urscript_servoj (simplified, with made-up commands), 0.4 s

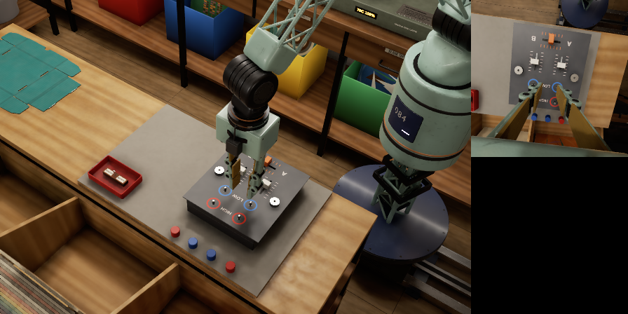R joints -7 39 101 0 41 -19, 803 87 137, -1 -1 -100, -43 90 0, 40. Torso joints 166. Base. Camera 1253 761 1154, -35 -56 -75, -87 49 4
servoj([-0.1141, 0.6871, 1.7599, -0.0080, 0.7083, -0.3253])
rq_move(197)
set_torso([0.166])
set_base([0.000, 0.000, 0.0000])

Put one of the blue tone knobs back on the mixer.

servoj([-0.1608, 0.7917, 1.5212, -0.0006, 0.8242, -0.2847])
set_base([0.000, 0.000, 0.0002])
